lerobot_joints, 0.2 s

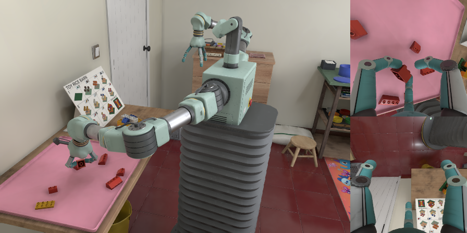R joints -14 107 41 114 -113 134 97, 327 -427 332, 0 0 -100, 35 94 0, 142, tips 0 -82 147, 71 41 147, -71 41 147. L joints 75 78 -84 96 -100 63 -39, 507 448 85, 39 -28 -88, 71 -51 48, 31, tips 0 22 133, 21 -11 133, -21 -11 133. Torso joints 398. Base. Camera -251 1230 777, 36 -83 -42, -91 -41 3
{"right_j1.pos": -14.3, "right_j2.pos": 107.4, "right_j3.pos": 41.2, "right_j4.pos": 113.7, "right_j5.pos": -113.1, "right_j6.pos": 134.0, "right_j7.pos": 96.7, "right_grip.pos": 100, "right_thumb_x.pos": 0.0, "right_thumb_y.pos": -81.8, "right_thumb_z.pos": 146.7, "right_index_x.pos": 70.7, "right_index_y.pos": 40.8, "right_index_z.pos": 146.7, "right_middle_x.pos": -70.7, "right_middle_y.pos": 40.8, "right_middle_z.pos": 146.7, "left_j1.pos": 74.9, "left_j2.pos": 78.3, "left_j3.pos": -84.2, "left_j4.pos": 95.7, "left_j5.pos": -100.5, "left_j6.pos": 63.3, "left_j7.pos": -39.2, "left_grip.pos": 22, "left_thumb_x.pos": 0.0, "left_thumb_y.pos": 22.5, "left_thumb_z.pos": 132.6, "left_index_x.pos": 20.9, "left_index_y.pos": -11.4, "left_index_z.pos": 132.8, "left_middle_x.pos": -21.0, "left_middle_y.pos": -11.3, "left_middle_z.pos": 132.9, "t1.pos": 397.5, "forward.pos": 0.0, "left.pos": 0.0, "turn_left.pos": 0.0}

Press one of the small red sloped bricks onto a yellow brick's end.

{"right_j1.pos": -14.3, "right_j2.pos": 107.5, "right_j3.pos": 41.2, "right_j4.pos": 113.7, "right_j5.pos": -113.1, "right_j6.pos": 134.0, "right_j7.pos": 96.7, "right_grip.pos": 100, "right_thumb_x.pos": 0.0, "right_thumb_y.pos": -81.8, "right_thumb_z.pos": 146.7, "right_index_x.pos": 70.7, "right_index_y.pos": 40.8, "right_index_z.pos": 146.8, "right_middle_x.pos": -70.7, "right_middle_y.pos": 40.8, "right_middle_z.pos": 146.8, "left_j1.pos": 66.4, "left_j2.pos": 82.7, "left_j3.pos": -82.4, "left_j4.pos": 96.9, "left_j5.pos": -84.2, "left_j6.pos": 43.6, "left_j7.pos": -45.3, "left_grip.pos": 11, "left_thumb_x.pos": 0.0, "left_thumb_y.pos": 22.9, "left_thumb_z.pos": 131.9, "left_index_x.pos": 4.9, "left_index_y.pos": -8.3, "left_index_z.pos": 125.8, "left_middle_x.pos": -5.9, "left_middle_y.pos": -9.2, "left_middle_z.pos": 126.8, "t1.pos": 397.5, "forward.pos": 0.0, "left.pos": 0.1, "turn_left.pos": 0.0}
